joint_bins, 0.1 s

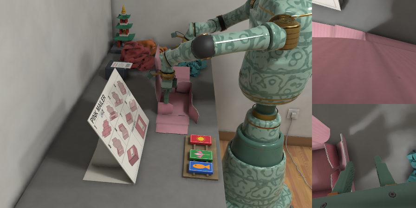R joints 49 44 -61 117 72 -105 92, 466 -192 932, 40 2 -92, 5 -100 0, 40. L joints 92 23 -118 84 108 -71 84, 493 134 879, 1 1 -100, 4 -100 -1, 0. Torso joints 380. Base. Camera 395 1504 1659, 9 -86 -50, -99 -12 2

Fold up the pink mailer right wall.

128 126 131 128 132 133 128 103 128 128 128 128 128 128 128 1 128 128 128 128
